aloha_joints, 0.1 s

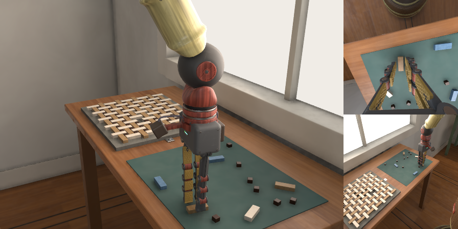R joints 39 30 36 86 0 28 -9, 476 -355 33, 0 0 -100, 50 87 0, 25. Torso joints 249. Camera -22 -734 469, 69 62 -38, 67 -74 0
[0.675, 0.518, 0.631, 1.493, 0.002, 0.497, -0.158, 0.19, 0.249]

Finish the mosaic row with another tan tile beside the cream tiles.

[0.675, 0.527, 0.634, 1.487, 0.003, 0.489, -0.159, 0.19, 0.249]
